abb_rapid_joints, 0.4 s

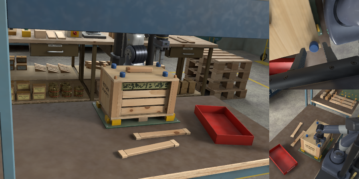R joints -18 -13 118 0 76 -73, 255 63 258, -1 0 -100, -100 -1 1, 46. Torso joints 481. Base. Camera 1649 -642 635, -87 36 -34, 35 93 10
MoveAbsJ [-17.6,-13.1,117.8,0.1,75.6,-73.1], vmax, fine, tool0;
g_MoveTo 45.9;
Set_torso [481.4];
Set_base [0.0,0.0,0.0];

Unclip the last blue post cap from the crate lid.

MoveAbsJ [-17.5,-11.8,120.1,0.1,72.0,-73.2], vmax, fine, tool0;
Set_base [0.0,-0.1,0.0];
